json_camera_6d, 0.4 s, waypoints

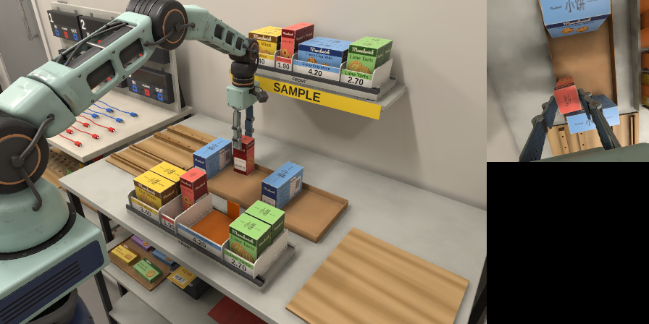R 0 -73 1154, 0 85 53, -55 44 -71, 50. Base. Camera 665, -1 -85 -52
{"arm": {"position": [0.000, -0.073, 1.154], "rotation": [0.837, 0.291, -0.463, -0.546, 0.441, -0.712], "gripper": 0.050}, "base": [0.000, 0.000, 0.000]}

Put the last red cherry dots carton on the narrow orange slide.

{"arm": {"position": [0.000, -0.084, 1.148], "rotation": [0.837, 0.291, -0.463, -0.547, 0.443, -0.711], "gripper": 0.043}, "base": [0.000, 0.000, 0.000]}
